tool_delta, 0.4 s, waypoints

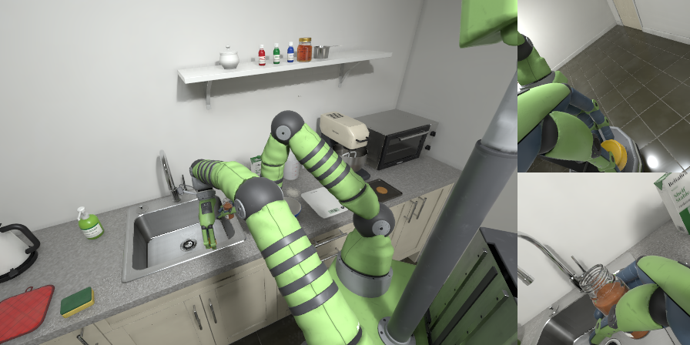R -205 712 781, -93 37 1, 1 1 100, 10, tips 14 31 148, 22 59 141, 6 53 142. L -205 646 582, 0 100 0, -27 0 96, 33, tips 15 -19 147, 24 -67 144, 6 -67 144. Camera 851, -3 54 84, 100 5 0

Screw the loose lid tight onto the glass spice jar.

R501451505546499482490t503530495i498484496m499489495 L500500500500500500485t505462497i496524492m500514494
